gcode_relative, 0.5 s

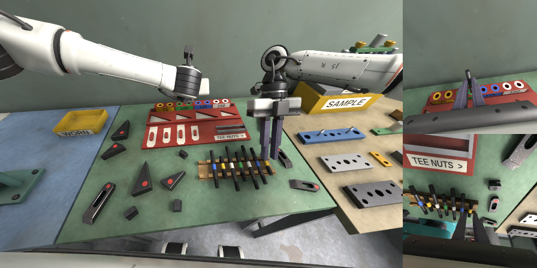R 382 -188 51, -57 -7 -82, 13 -99 -1, 18. L 645 85 100, 82 13 -56, 16 -99 0, 11. Base. Head 3 48. Camera 149 4 393, 67 3 -74, 5 -100 0

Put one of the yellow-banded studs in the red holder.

T1 G91 G1 X-0.5 Y-0.3 Z-22.5 A-0.5 B0.0 C-0.5 S18.0
T2 G91 G1 X1.0 Y1.1 Z-19.2 A0.0 B0.0 C0.5 S0.0
